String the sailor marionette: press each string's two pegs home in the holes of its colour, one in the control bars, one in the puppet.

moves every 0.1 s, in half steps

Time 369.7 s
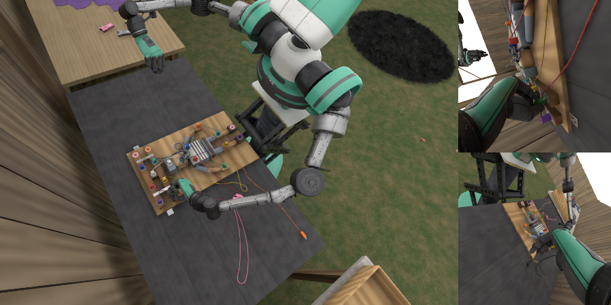C562 R439679437489598484583500444011t522531624i521563626m505550620r491533567l480534560e483643508 L465721316416554491506492400000t523462624i520439627m505456615r491467567l480466560e583668313

L507504500
L507504500
L507504500
L504504501t497505500m500498502
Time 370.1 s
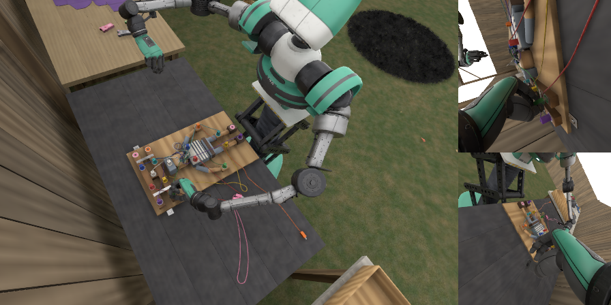C562 R440679437489598483583500444011t522531624i521563626m505550620r491533567l480534560e483643508 L466721316416554491506492400000t523462624i520439627m505457615r491467567l480466560e584668312

Lt496507501m500497503
Lt497508501
Lt499504501m499495504
Lt501498500m499493505
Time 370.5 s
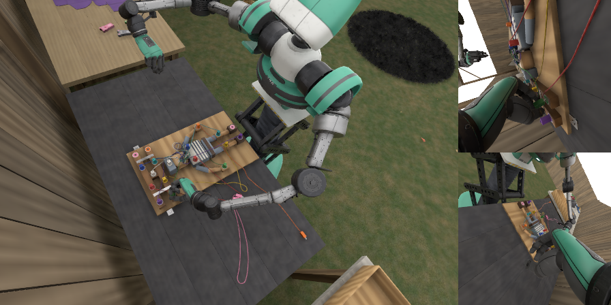C562 R439679437489598483583500444011t522531624i521563626m505550620r491533567l480534560e483643508 L466721316416554491506492400006t520470625i520440627m505457615r491467567l480466560e584668312

L502502497501500496500t501495500
L502502497504500491500
L502502497504502486500m500493504
L502502497505502484500t501499500
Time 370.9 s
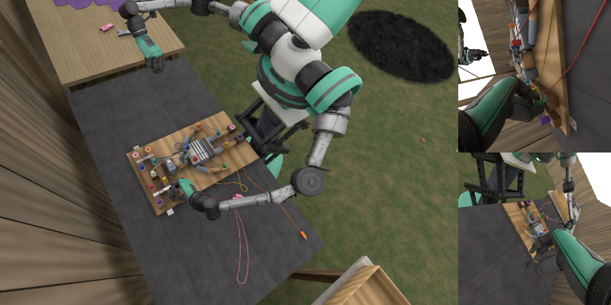C562 R440679437489598483583500444011t522531624i521563626m505550620r491533567l480534560e483643508 L467721316420559493504494400002t521465625i520439627m505456616r491467567l480466560e583667312

L503502495505500484500
L502502497508500484500
L502504497508500484500
L499504497508502484500t500499499
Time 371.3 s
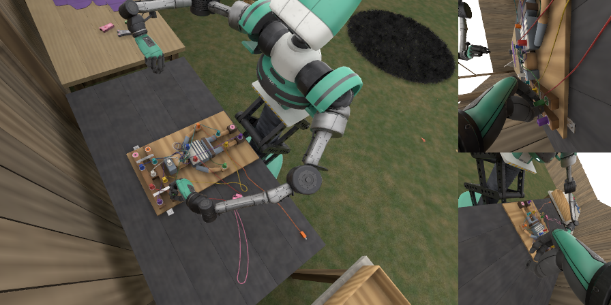C562 R440679437489598483583500444011t522531624i521563626m505550620r491533567l480534560e483643508 L467721316426567496504499400002t521465625i520439627m505456616r491467567l480466560e579665313

L499504497504500486500
Lt500498498
L502504497499500497500t501498498
hold
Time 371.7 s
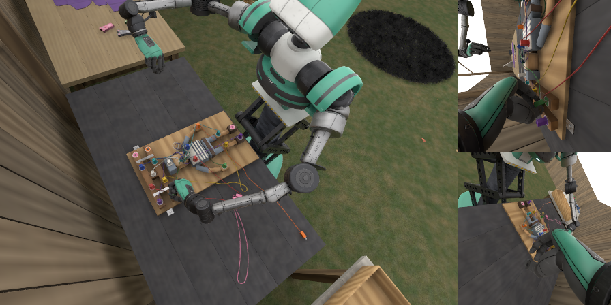C562 R440679437489598483583500444011t522531624i521563626m505550620r491533567l480534560e483643508 L467721316429570497504500400002t522464624i520439627m505456616r491467567l480466560e576664313

Lt501498500
L503506499t501496501
L504506501
L508508503
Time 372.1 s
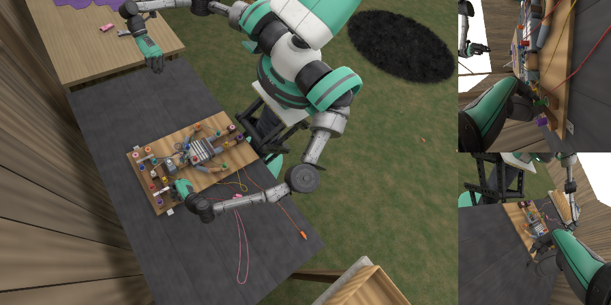C562 R440679437489598483583500444011t522531624i521563626m505550620r491533567l480534560e483643508 L467721316429570497504500400001t522464625i520440627m505456616r491467567l480466560e577664313

hold
L504510501
hold
hold
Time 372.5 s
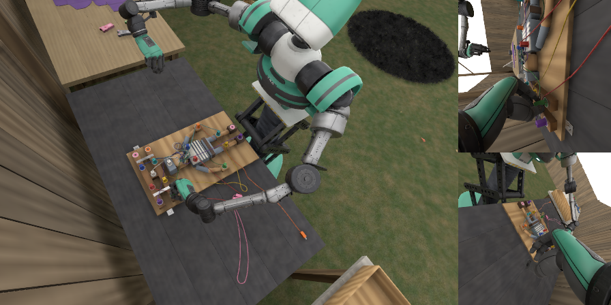C562 R440679437489598483583500444011t522531624i521563626m505550620r491533567l480534560e483643508 L468721316429570497504500400001t522464625i520440627m505456616r491467567l480466560e578664313

hold
Lt503506499i501496500m500500501
Lt505504498i502496500
Lt506504498
Lt500506500i501496500m500499501
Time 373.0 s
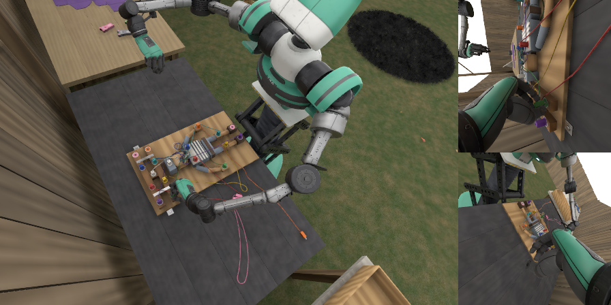C562 R440679437489598483583500444011t522531624i521563626m505550620r491533567l480534560e483643508 L468722316429570497504500400006t527468624i522436627m505457615r491467567l480466560e578664313

Lt497505501i500496500
Lt496503502i499498500
Lt498500501i499501499
hold
Li500502499
Li500502499
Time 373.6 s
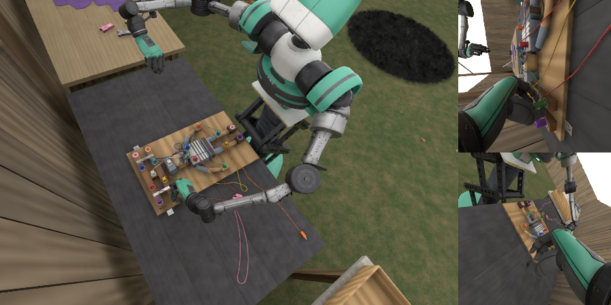C562 R440679437489598483583500444011t522531624i521563626m505550620r491533567l480534560e483643508 L468722316429570497504500400010t524472625i521436625m505458614r491467567l480466560e578664313

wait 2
L502508501
L501510503
L501514503
L501516503
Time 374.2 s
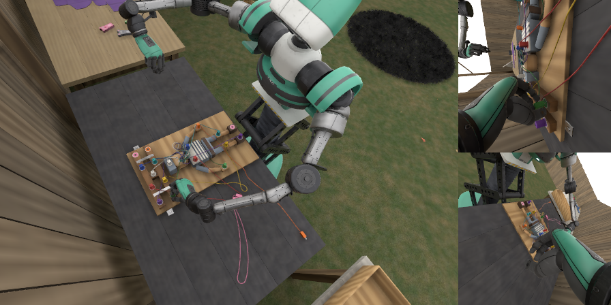C562 R440679437489598483583500444011t522531624i521563626m505550620r491533567l480534560e483643508 L468722316429570497504500400009t524472625i521437625m505459613r491467567l480466560e578665313

L502518501
L500518500e493500503
L500520500
L499522502
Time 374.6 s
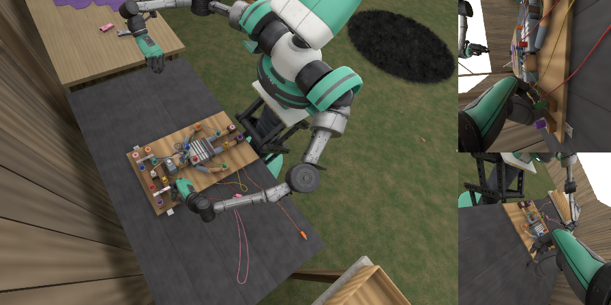C562 R440679437489598483583500444011t522531624i521563626m505550620r491533567l480534560e483643508 L467723317428570497504500400008t524472625i521437625m505462610r491467567l480466560e577664313

L499524502
L500526500
hold
L501520498
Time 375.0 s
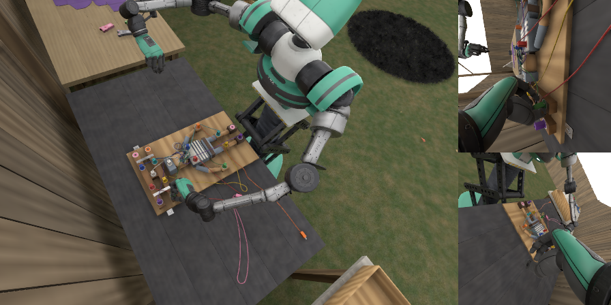C562 R440679437489598483583500444011t522531624i521563626m505550620r491533567l480534560e483643508 L467723317428570497504500400007t524472625i521437625m505463608r491467567l480466560e577665314

L507498493
L512476489
L509474489
L502480497
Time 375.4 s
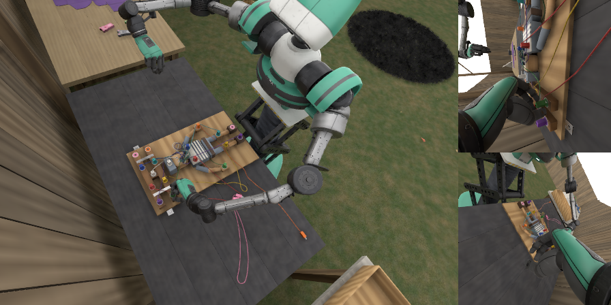C562 R439679436489598484583500444011t522531624i521563626m505550620r491533567l480534560e483643508 L469721316429571497504500400010t524472625i521437625m505457615r491467567l480466560e579663312

Lt499499500
L502498501
Lt499498499
hold
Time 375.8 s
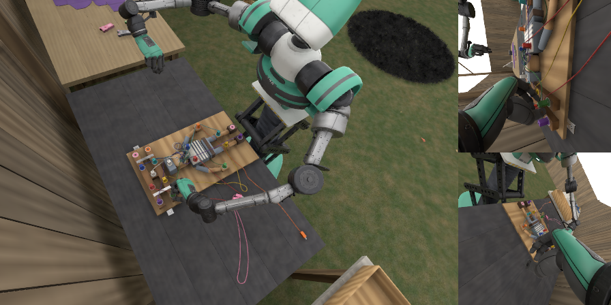C562 R439679437489598483583500444011t522531624i521563626m505550620r491533567l480534560e483643508 L469719316429571497504500400010t523471625i521437625m505456616r491467567l480466560e579663312

Lt499499500
hold
L499500502
L496506502
L492512504
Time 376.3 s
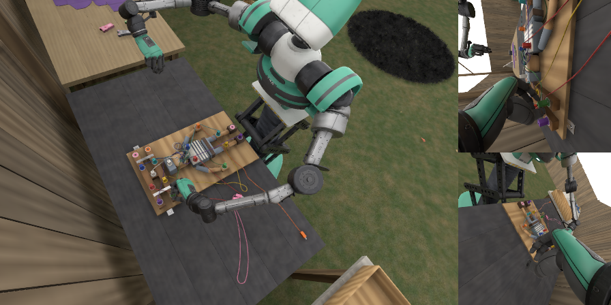C562 R439679437489598484583500444011t522531624i521563626m505550620r491533567l480534560e483643508 L469720316429571497504500400008t522470625i521437625m505456616r491467567l480466560e579663312

L493514503
L497512501
L502508501
L502508501
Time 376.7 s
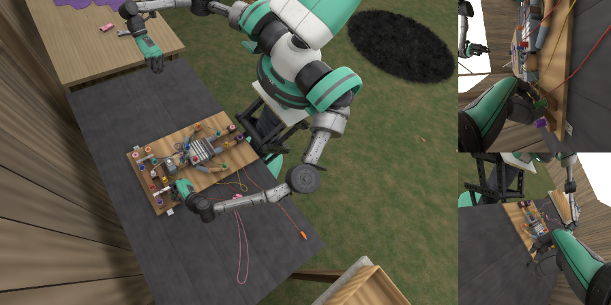C562 R439679437489598484583500444011t522531624i521563626m505550620r491533567l480534560e483643508 L468722316429570497503500400008t522470625i521437625m505457615r491467567l480466560e577664313

L502510501
L499510502
L500512500
L500512500
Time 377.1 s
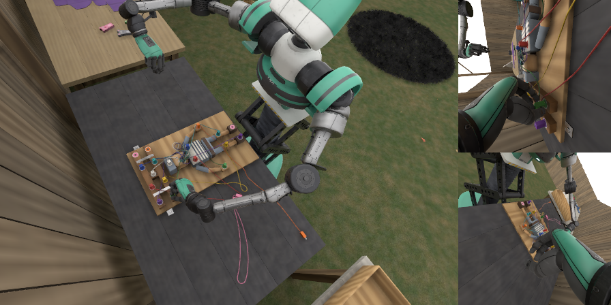C562 R440679437489598483583500444011t522531624i521563626m505550620r491533567l480534560e483643508 L467723317429570497504500400007t522470625i521437625m505458614r491467567l480466560e577665314

hold
L503510499
hold
hold
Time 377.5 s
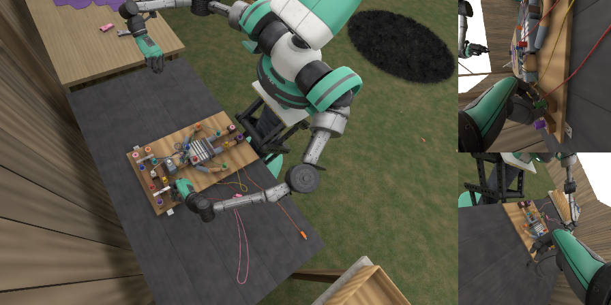C562 R440679437489598483583500444011t522531624i521563626m505550620r491533567l480534560e483643508 L467723317429570497503500400007t522470625i521437625m505458614r491467567l480466560e577665314

hold
L506492494
L508476491e510482488
L507476493
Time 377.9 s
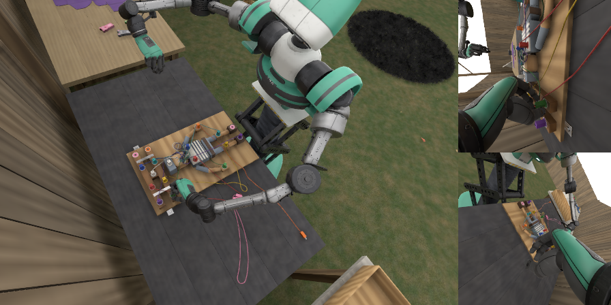C562 R439679437489598484583500444011t522531624i521563626m505550620r491533567l480534560e483643508 L468721316429571497504500400008t522470625i521437625m505456616r491467567l480466560e578664313

hold
L502498501
hold
hold
hold
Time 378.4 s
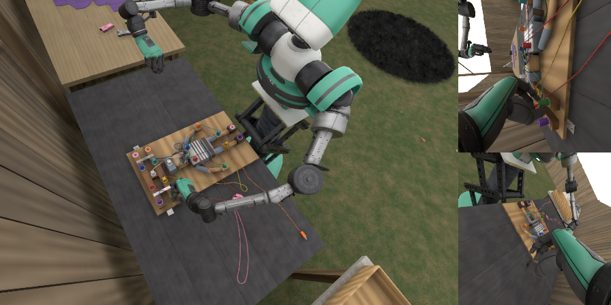C562 R439679437489598484583500444011t522531624i521563626m505550620r491533567l480534560e483643508 L469720316429571497504500400008t522470625i521437625m505456616r491467567l480466560e579662312

L516482501501502498500
L537466503501504496500
L565456495500510486500
L588460486499518473500
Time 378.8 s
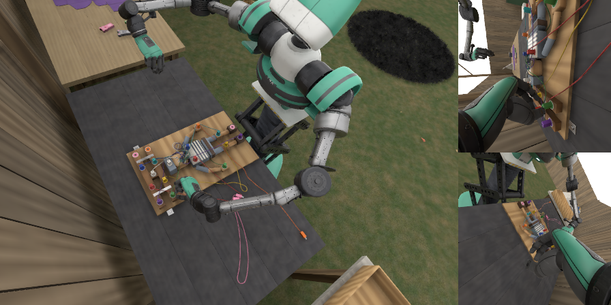C562 R439679437489598483583500444011t522531624i521563626m505550620r491533567l480534560e483643508 L475715316432573500501500400008t522470625i521437625m505456616r491467567l480466560e585659309

L607472475498526463500e530456479
L620484471497530457500e525458483
L626492468495530456500e524466485
L628496469494530455500e527472489
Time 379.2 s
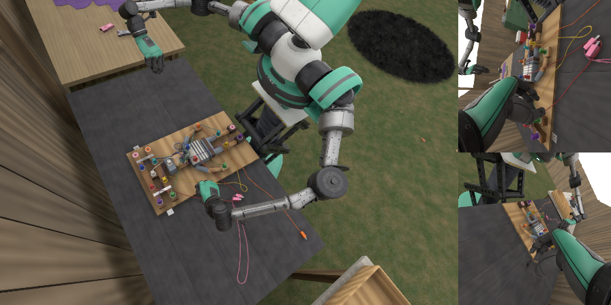C562 R439679437489598483583500444011t522531624i521563626m505550620r491533567l480534560e483643508 L496711311451587507485499401008t522470625i521437625m505456616r491467567l480466560e591651305

L628498469491532456500e523476491
L627496471488532456500e524476492
L627498471485532457500
L627500471484530456500
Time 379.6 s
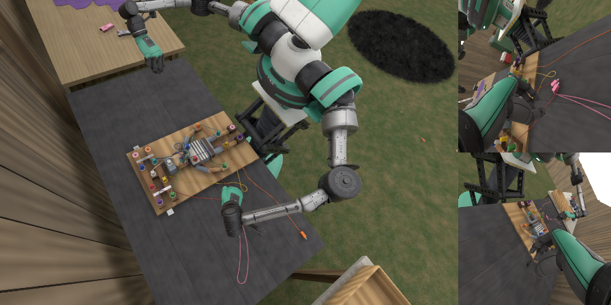C562 R439679436489598483583500444011t522531624i521563626m505550620r491533567l480534560e483643508 L522711305479597507464499407008t522470625i521437625m505456616r491467567l480466560e598647303

L629500472481530456500
L629500472479530460500
L627502474476530460500
L627504474475530462500
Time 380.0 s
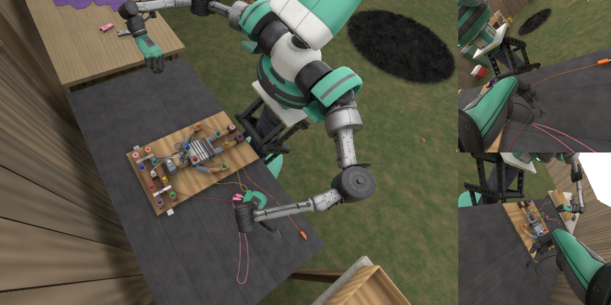C562 R439679436489598484583500444011t522531624i521563626m505550620r491533567l480534560e483643508 L551712298509599493444499417008t522470625i521437625m505456616r491467567l480466560e607645302

L629514475472530462500e555490503
L629528475472530462500e556494506
L625542477470530466500e552500508
L618552477469530467500
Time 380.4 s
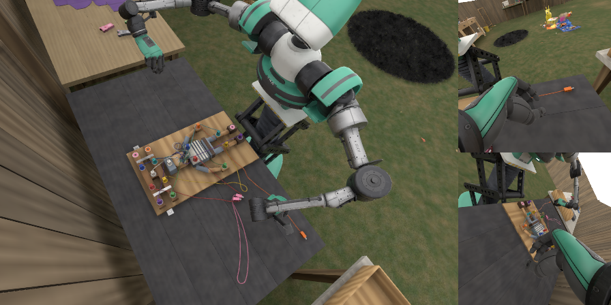C562 R439679437489598483583500444011t522531624i521563626m505550620r491533567l480534560e483643508 L577716293528591470428499431008t522470625i521437625m505456616r491467567l480466560e618643303

L604552480472526474500
L586544485475522479500
L564532490483514486500
L543522493491508492500
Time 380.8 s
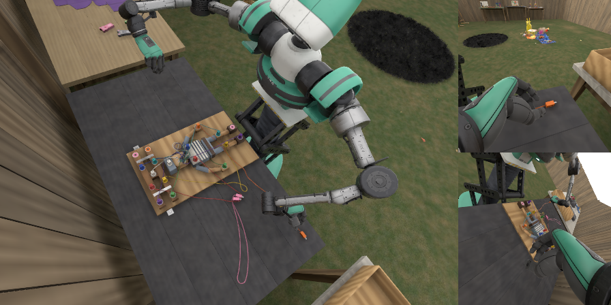C562 R440679436489598483583500444011t522531624i521563626m505550620r491533567l480534560e483643508 L594724289534581452419499442008t522470625i521437625m505456616r491467567l480466560e626645305

L522512495
hold
hold
L500500500498500499500
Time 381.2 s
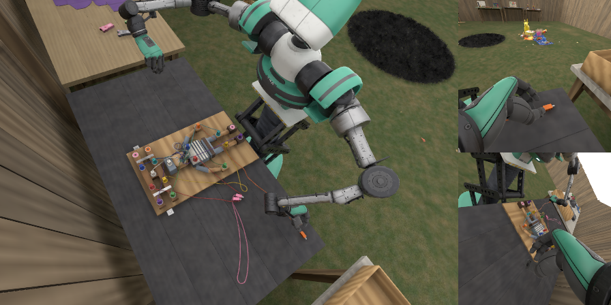C562 R439679437489598484583500444011t522531624i521563626m505550620r491533567l480534560e483643508 L598726288535579449417500444008t522470625i521437625m505456616r491467567l480466560e627645306

hold
hold
L506520487500502500500
L508540477
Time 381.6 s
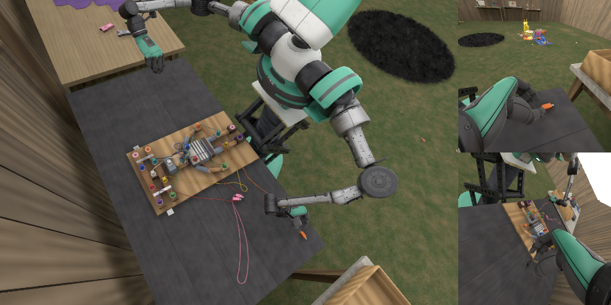C562 R439679437489598483583500444011t522531624i521563626m505550620r491533567l480534560e483643508 L598727287535578449417500444008t522470625i521437625m505456616r491467567l480466560e626645306

L512544474
L510532481
L509518487
L504510493
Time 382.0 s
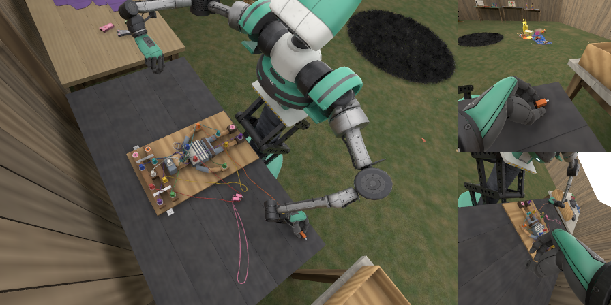C562 R439679436489598484583500444011t522531624i521563626m505550620r491533567l480534560e483643508 L600735283535578449417500444008t522470625i521437625m505456616r491467567l480466560e624647305

hold
hold
hold
Lt499494500i500504500
hold
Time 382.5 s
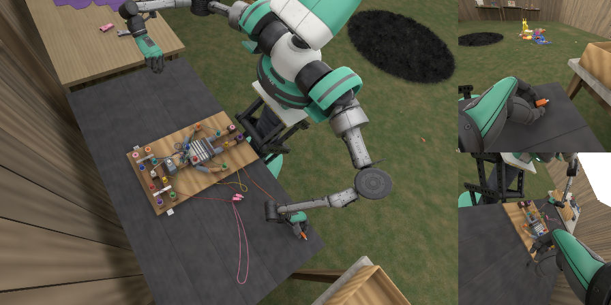C562 R439679437489598483583500444011t522531624i521563626m505550620r491533567l480534560e483643508 L600735283534578448417500444006t522469625i521437625m505457615r491467567l480466560e624648305

Li500504500
Lt500496500i500504500
Lt499495499
Lt500495498i500504500
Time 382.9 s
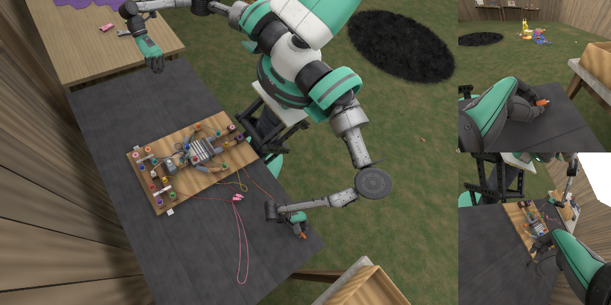C562 R439679437489598483583500444011t522531624i521563626m505550620r491533567l480534560e483643508 L600735283534578448417500444001t521465625i521440626m505457615r491467567l480466560e624648305

L501502498t501495497i500505499
Lt502495497i499507499
Lt502495497i499508498
hold
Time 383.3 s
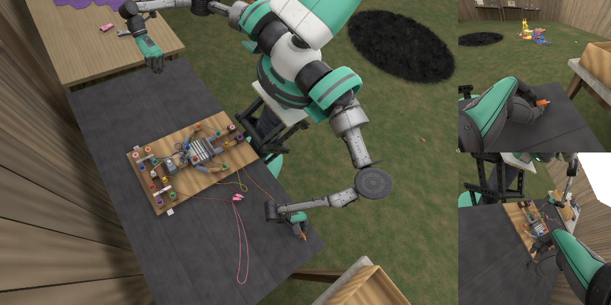C562 R439679437489598483583500444011t522531624i521563626m505550620r491533567l480534560e483643508 L600735283534578448417500444001t523465624i521441627m505457615r491467567l480466560e624648305

hold
hold
L499476502505496503500
L494450506512488508500
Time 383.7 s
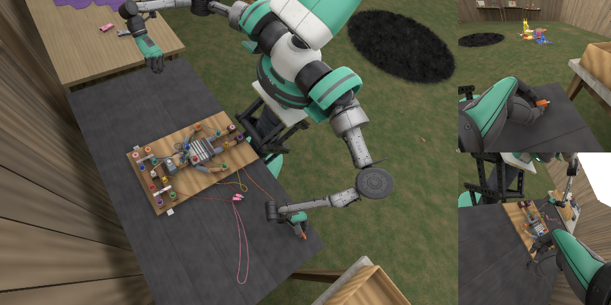C562 R439679436489598484583500444011t522531624i521563626m505550620r491533567l480534560e483643508 L600732283534580451418500443001t523465623i521441627m505456616r491467567l480466560e625647305

L484418513521474516500t498498501
L472400525525462524500t496495501
L460386536527456528500t497496501
L452384547526454529500
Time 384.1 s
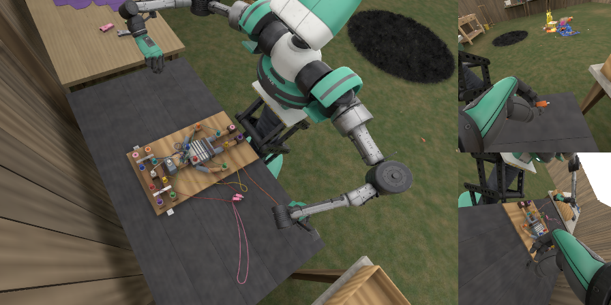C562 R440679437489598484583500444011t522531624i521563626m505550620r491533567l480534560e483643508 L594713289530592473435499424002t519467626i521442626m505456616r491467567l480466560e633641308

L438400562523456530500t502492499
L426422576521458530500t502490497
L416452588517462528500
L410476596513462528500
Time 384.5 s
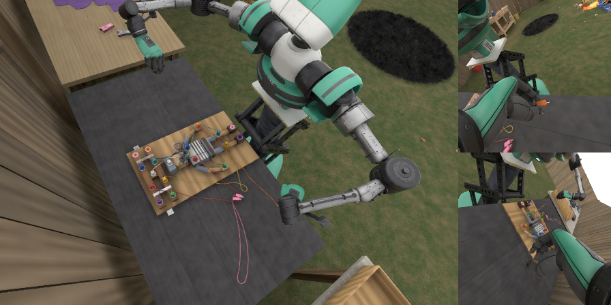C562 R440679437489598484583500444011t522531624i521563626m505550620r491533567l480534560e483643508 L581700303517598490455499411001t521465625i521441627m505456616r491467567l480466560e636639309

L407494601511464527500
L406498603510464528500
L406500603508466527500
L406500603507466526500
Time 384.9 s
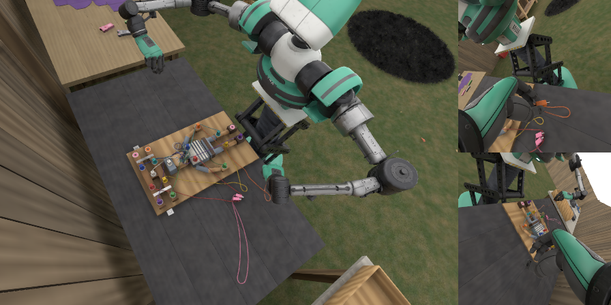C562 R440679437489598484583500444011t522531624i521563626m505550620r491533567l480534560e483643508 L560699326499600499481499402001t521464625i521441627m505456616r491467567l480466560e634639308

L406502603506466528500e482498491
L406502603504468527500e473496490
L402500601501468527500
L401502600500468526500
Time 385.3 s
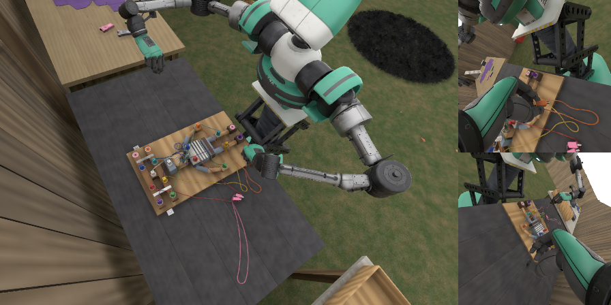C562 R439679437489598484583500444011t522531624i521563626m505550620r491533567l480534560e483643508 L541699346482598499503499400001t521464625i521441627m505456616r491467567l480466560e628639306

L391502589500470526500
L381500572500470526500
L369500550498470525500e402502486
L365500533496470524500
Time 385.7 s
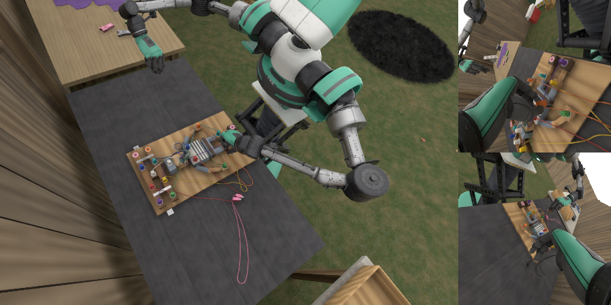C562 R440679437489598484583500444011t522531624i521563626m505550620r491533567l480534560e483643508 L517699358468594492523499403001t521464625i521441627m505456616r491467567l480466560e612641302

L362500524493472524500
L361500521493472524500
L361500518492472523500
L361502518491472521500
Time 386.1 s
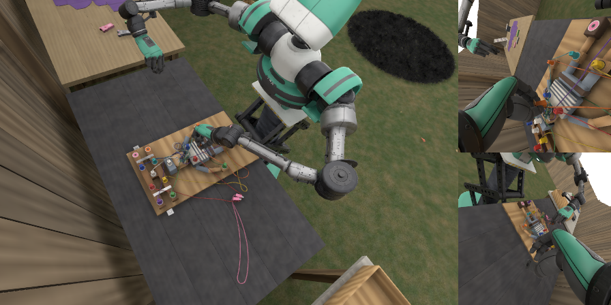C562 R439679437489598484583500444011t522531624i521563626m505550620r491533567l480534560e483643508 L489699361458588480541499409001t521464625i521441627m505456616r491467567l480466560e590641304

L358502519491472521500
L360502520491472521500
L361502518488472521500
L363508520488474518500e396526568
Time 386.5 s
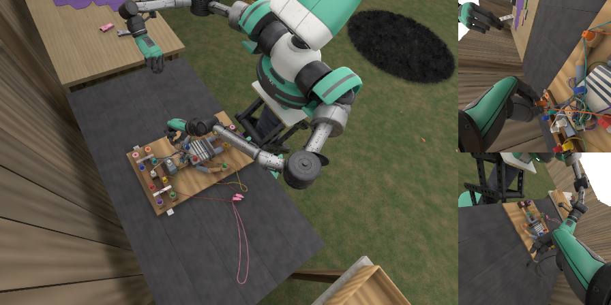C562 R439679437489598484583500444011t522531624i521563626m505550620r491533567l480534560e483643508 L465699364453582468555499416001t521464625i521441627m505456616r491467567l480466560e569645312

L366528517488474518500e399534580
L376550517488474518500
L402566514487478516500
L427568512490484512500
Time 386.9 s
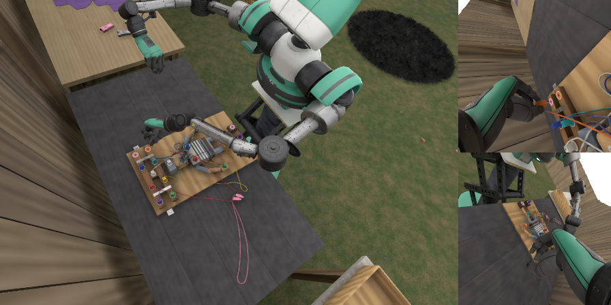C562 R439679437489598484583500444011t522531624i521563626m505550620r491533567l480534560e483643508 L439709367451573453569499428001t521464625i521441627m505456616r491467567l480466560e551653328

L454558508493490507500
L471544505497494505500
L485530505
L494522501
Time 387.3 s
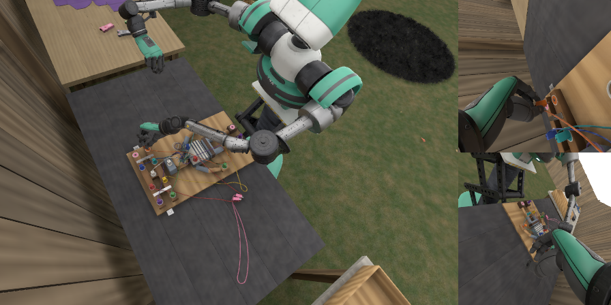C562 R439679437489598484583500444011t522531624i521563626m505550620r491533567l480534560e483643508 L433716368451571449572500431001t521464625i521441627m505456616r491467567l480466560e546659338

L499512502499500502500
hold
hold
hold
hold
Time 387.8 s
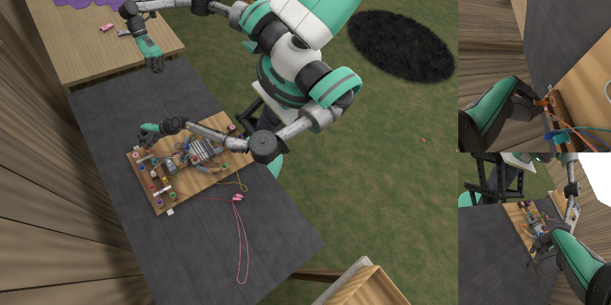C562 R439679437489598484583500444011t522531624i521563626m505550620r491533567l480534560e483643508 L433718368451571449572500431001t521464625i521441627m505456616r491467567l480466560e546660338

L505500503
L508502506
L508502506
L505502503
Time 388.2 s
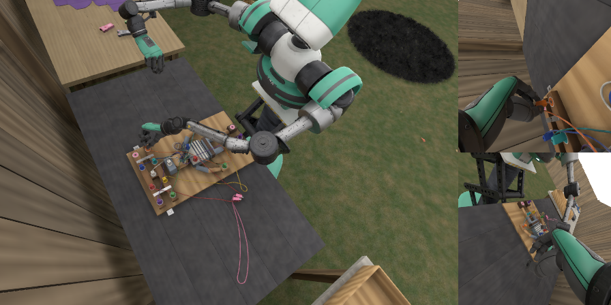C562 R439679437489598484583500444011t522531624i521563626m505550620r491533567l480534560e483643508 L434718369451571449572500431001t521464625i521441627m505456616r491467567l480466560e547661338

hold
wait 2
L502504501
L502508501
L500512500
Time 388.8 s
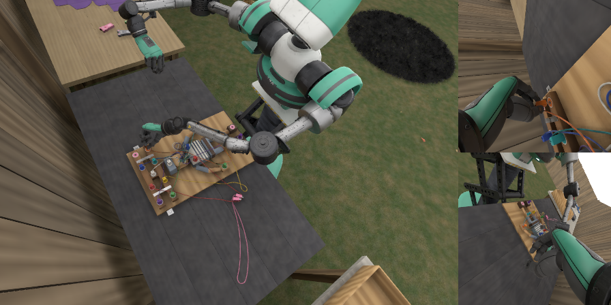C562 R439679437489598484583500444011t522531624i521563626m505550620r491533567l480534560e483643508 L434719369451571449572500431001t521464625i521441627m505456616r491467567l480466560e547661338

L500512500
L504514501
L506512502
L506510499
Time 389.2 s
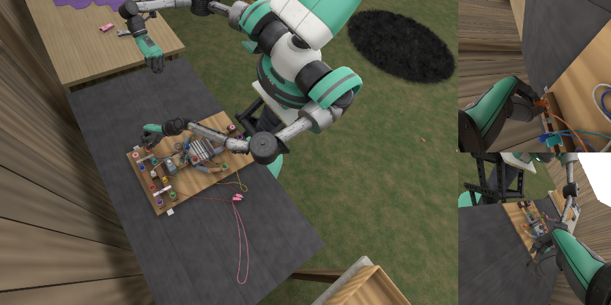C562 R440679437489598483583500444011t522531624i521563626m505550620r491533567l480534560e483643508 L435721369451571449572500430001t521464625i521441627m505457615r491467567l480466560e547663338

Lt501500499
L501506498t502499499
Lm500498502
Lt502496498
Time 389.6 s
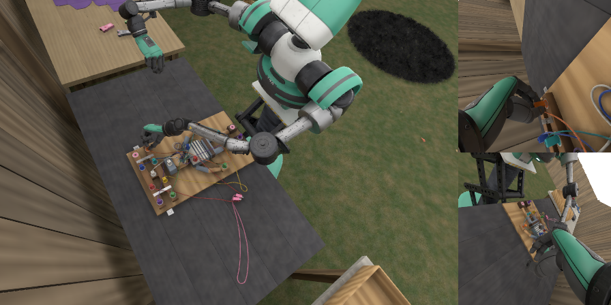C562 R440679437489598483583500444011t522531624i521563626m505550620r491533567l480534560e483643508 L435721369450571449572500430001t521466625i521442627m505458614r491467567l480466560e547663338

Lt502494498m500496503
Lt503504499i500496500m500497503
Lt502508500
Lt502512500i500496500m500496503
